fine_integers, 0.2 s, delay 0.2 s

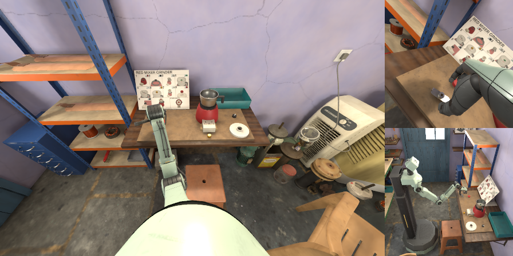R 686 225 71, 4 1 -100, 95 31 4, 43, tips 20 15 149, 20 103 150, 8 53 89, -13 48 79. Base. Head 0 46. Camera 111 0 665, 69 0 -72, 0 -100 0
68607,22507,7149,18341,25175,481,4315,1961,1547,14868,1964,10294,14967,778,5250,8923,-1342,4831,7932,0,0,0,-14,8026

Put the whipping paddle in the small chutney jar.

68630,22516,6769,18300,25120,553,2173,1959,2919,14868,1963,8469,14969,780,5254,8891,-1344,4830,7944,-3,0,-3,-39,8026
